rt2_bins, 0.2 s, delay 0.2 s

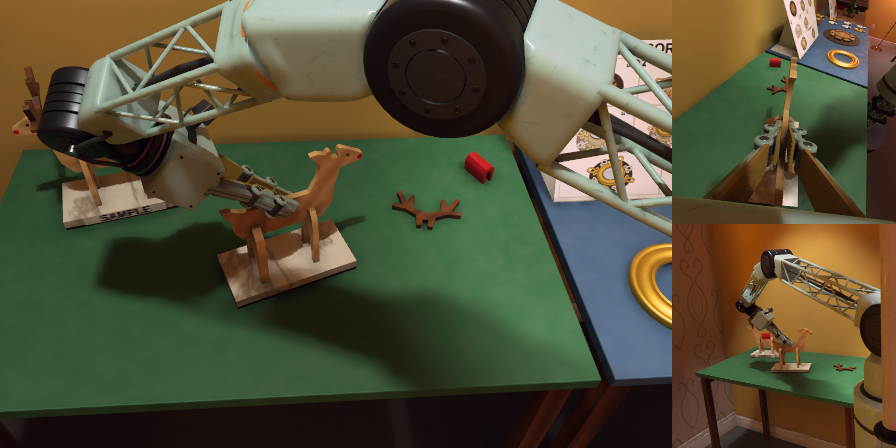R 748 -535 162, -67 -23 -71, -33 94 1, 9. Camera 713 158 856, -5 -68 -73, -100 7 1

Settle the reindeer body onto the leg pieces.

0 128 128 125 128 128 128 254
